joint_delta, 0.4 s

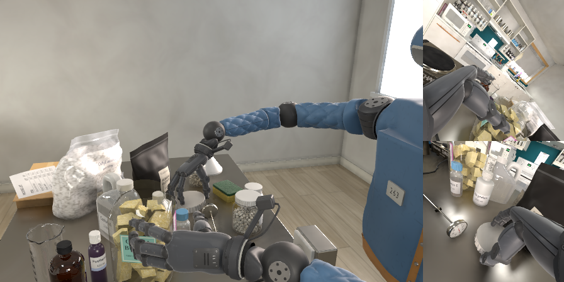R joints 72 66 -71 86 96 -46 1, 586 -371 32, -4 28 -96, 96 27 4, 78, tips 17 1 123, 27 87 125, 6 105 124, -18 108 121. L joints 68 32 -60 83 43 -16 106, 708 55 212, 27 -96 -12, -96 -27 -4, 96, tips 17 13 122, 29 -106 124, 6 -107 124, -18 -107 121. Torso joints 349. Camera 764 620 559, -22 -92 -32, -97 23 1

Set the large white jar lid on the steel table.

R482511502515496534494485t500504500i500499500m500492501r500500500 L501500500499500500500499t500500500i500500500m500500500r500501500
